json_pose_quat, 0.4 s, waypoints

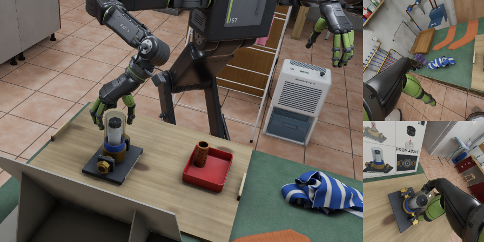R 397 -579 158, 2 2 -100, -8 -100 -2, 62, tips 15 8 125, 24 85 125, 7 85 125, -10 41 63, -22 40 57. L 504 -12 364, 0 0 -100, -100 0 0, 96, tips 15 12 123, 21 -106 124, 4 -106 125, -13 -107 122, -28 -104 102. Base. Camera 1204 -846 777, -71 41 -57, 42 90 12
{"right": {"position": [0.397, -0.579, 0.158], "rotation": [0.012, -0.999, 0.039, -0.009], "gripper": 0.062, "thumb": [0.015, 0.008, 0.125], "index": [0.024, 0.085, 0.125], "middle": [0.007, 0.085, 0.125], "ring": [-0.010, 0.041, 0.063], "little": [-0.022, 0.040, 0.057]}, "left": {"position": [0.504, -0.012, 0.364], "rotation": [0.000, 0.707, -0.707, -0.001], "gripper": 0.096, "thumb": [0.015, 0.012, 0.123], "index": [0.021, -0.106, 0.124], "middle": [0.004, -0.106, 0.125], "ring": [-0.013, -0.107, 0.122], "little": [-0.028, -0.104, 0.102]}, "base": [0.000, 0.000, 0.000]}

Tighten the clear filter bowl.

{"right": {"position": [0.397, -0.578, 0.161], "rotation": [0.007, -0.925, -0.380, -0.017], "ring": [-0.010, 0.040, 0.065], "little": [-0.022, 0.040, 0.059]}, "left": {"position": [0.505, -0.012, 0.364]}}
